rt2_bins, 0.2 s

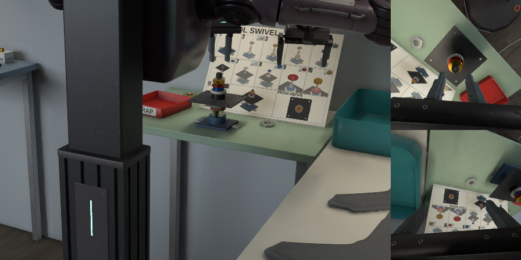R 464 -272 231, 43 17 -88, -35 94 1, 110. L 494 -20 208, 0 0 -100, -60 80 0, 36. Base. Camera -1122 -642 560, 87 37 -32, 40 -92 3

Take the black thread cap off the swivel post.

0 128 128 128 128 128 128 0 128 128 126 128 128 128 172 128 128 128
